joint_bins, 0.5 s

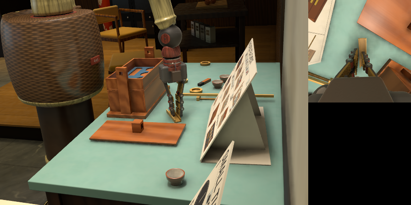R joints 2 40 53 73 0 13 49, 545 -20 804, 1 0 -100, -78 -63 -1, 11. Torso joints 427. Base. Camera 1029 -1159 1313, -42 84 -35, 90 42 -9

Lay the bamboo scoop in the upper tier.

128 128 128 128 128 128 128 0 128 128 128 128
